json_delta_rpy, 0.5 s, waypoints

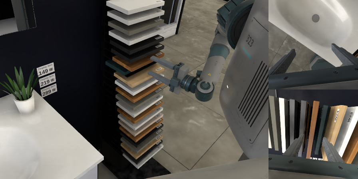R 252 -499 802, 77 -64 -1, 0 0 -100, 67. L 713 118 960, 0 0 -100, 0 -100 0, 128. Camera 413 390 1343, -8 -79 -61, -99 2 10

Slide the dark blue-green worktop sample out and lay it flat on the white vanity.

{"right": {"position": {"x": 0.9, "y": -1.7, "z": 45.2}, "rotation": {"roll": -0.3, "pitch": -0.4, "yaw": 2.7}, "grip": 0.83}, "left": {"position": {"x": 0.1, "y": 0.0, "z": -0.2}, "rotation": {"roll": -0.1, "pitch": -0.1, "yaw": 0.0}}}
